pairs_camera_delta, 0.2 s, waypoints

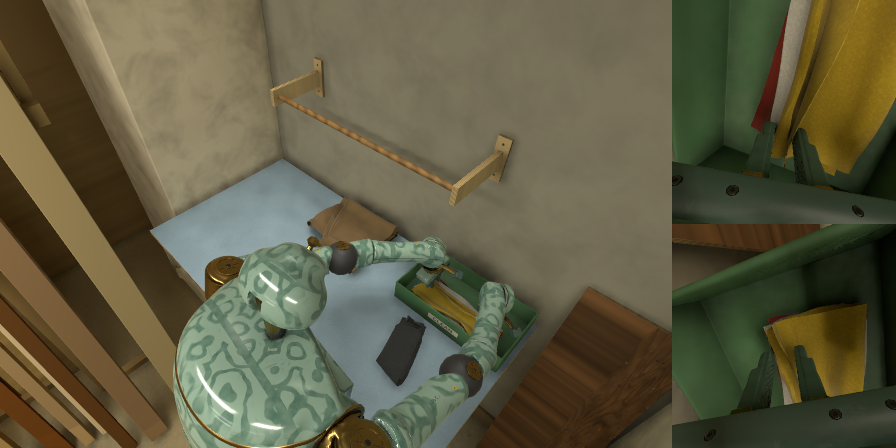R 483 312 1247, 24 55 80, -71 66 -23, 24. L 335 196 1369, 23 53 81, -71 66 -24, 21. Base. Camera 1158, -2 -71 -70

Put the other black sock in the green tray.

R: position x=+13 y=-10 z=+9 rotation rx=+3.7 ry=+2.9 rz=-3.0 | L: position x=+13 y=-9 z=+8 rotation rx=+3.7 ry=+3.2 rz=-2.7 grip=+3 | base forward=+0 left=-1 turn_left=+0.0
